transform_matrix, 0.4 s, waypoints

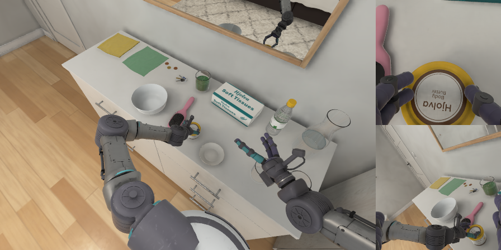R 297 55 388, 45 89 -7, 79 -43 -43, 83, tips 0 -50 96, 8 49 97, -8 49 97. L 404 306 71, 74 11 -66, 4 -99 -12, 40, tips 0 27 96, 8 -25 97, -8 -25 97. Camera 35 43 782, 43 34 -84, 62 -78 0
right matrix: 0.417 0.790 0.450 0.297 -0.140 -0.433 0.890 0.055 0.898 -0.434 -0.070 0.388; gripper: 0.083; thumb: 0.000 -0.050 0.096; index: 0.008 0.049 0.097; middle: -0.008 0.049 0.097
left matrix: 0.673 0.036 0.739 0.404 -0.068 -0.992 0.110 0.306 0.737 -0.124 -0.665 0.071; gripper: 0.040; thumb: 0.000 0.027 0.096; index: 0.008 -0.025 0.097; middle: -0.008 -0.025 0.097

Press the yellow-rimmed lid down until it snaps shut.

left matrix: 0.673 0.036 0.738 0.404 -0.068 -0.992 0.110 0.306 0.736 -0.124 -0.665 0.059; gripper: 0.041; index: 0.008 -0.026 0.097
